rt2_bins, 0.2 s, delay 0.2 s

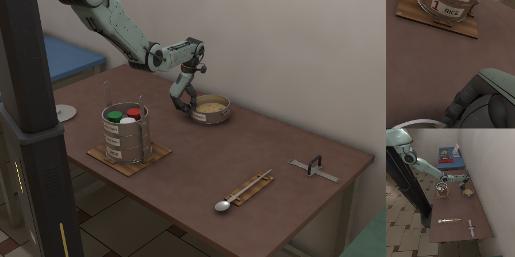R 591 277 48, 38 -12 -92, -88 27 -40, 0, tips 20 46 148, 27 63 150, 6 64 149, -17 59 146. Base. Camera -398 -1291 999, 47 73 -49, 84 -55 -2

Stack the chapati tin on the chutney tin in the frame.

0 128 128 141 128 128 128 255 128 128 128 128 128 128 128 128 128 128 128 128 128 128 128
